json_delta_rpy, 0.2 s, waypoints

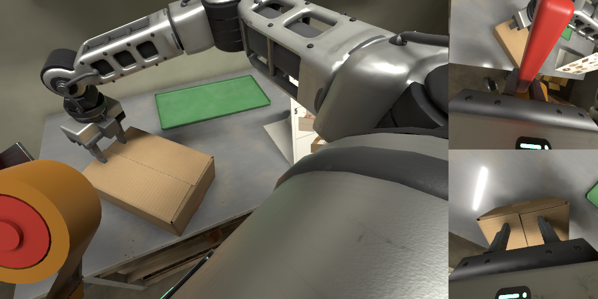R 508 -52 939, 7 7 -100, 39 -92 -3, 57. L 345 62 1172, 19 -47 -86, -35 -85 39, 22. Base. Head -43 53. Camera 93 -50 1339, 44 -41 -80, -68 -73 0

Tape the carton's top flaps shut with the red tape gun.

{"right": {"position": {"x": 1.3, "y": -2.2, "z": -3.7}, "rotation": {"roll": 0.1, "pitch": 0.1, "yaw": -0.8}, "grip": 0.53}, "left": {"position": {"x": -60.4, "y": -148.7, "z": 6.6}, "rotation": {"roll": -7.7, "pitch": -18.5, "yaw": -29.6}, "grip": 0.00}, "base": {"forward": 0.0, "left": 0.1, "turn_left": 0.0}, "head": {"pan": 0.1, "tilt": 0.0}}
